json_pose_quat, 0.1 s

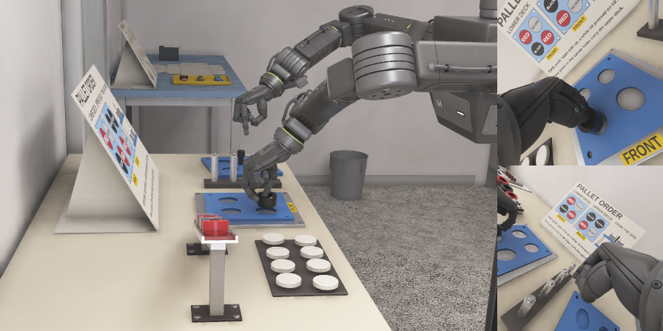R 522 -222 127, 15 23 -96, 93 30 22, 0, tips 18 37 67, 14 40 105, 5 37 62, -8 34 56, -19 32 50. L 521 23 47, 0 0 -100, -100 0 0, 3, tips 12 -30 104, 20 -46 105, 6 -45 105, -9 -36 47, -18 -35 43. Camera 706 1355 476, -12 -96 -26, -99 11 3
{"right": {"position": [0.522, -0.222, 0.127], "rotation": [0.005, -0.574, -0.806, -0.141], "gripper": 0.000, "thumb": [0.018, 0.037, 0.067], "index": [0.014, 0.040, 0.105], "middle": [0.005, 0.037, 0.062], "ring": [-0.008, 0.034, 0.056], "little": [-0.019, 0.032, 0.050]}, "left": {"position": [0.521, 0.023, 0.047], "rotation": [0.001, -0.709, 0.705, 0.000], "gripper": 0.003, "thumb": [0.012, -0.030, 0.104], "index": [0.020, -0.046, 0.105], "middle": [0.006, -0.045, 0.105], "ring": [-0.009, -0.036, 0.047], "little": [-0.018, -0.035, 0.043]}}

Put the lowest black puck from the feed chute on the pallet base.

{"right": {"position": [0.522, -0.221, 0.127], "rotation": [0.005, -0.574, -0.806, -0.140], "thumb": [0.017, 0.037, 0.067], "index": [0.014, 0.040, 0.104], "little": [-0.019, 0.032, 0.051]}, "left": {"gripper": 0.000, "thumb": [0.012, -0.045, 0.098], "index": [0.019, -0.040, 0.103], "middle": [0.005, -0.038, 0.102], "little": [-0.018, -0.035, 0.044]}}
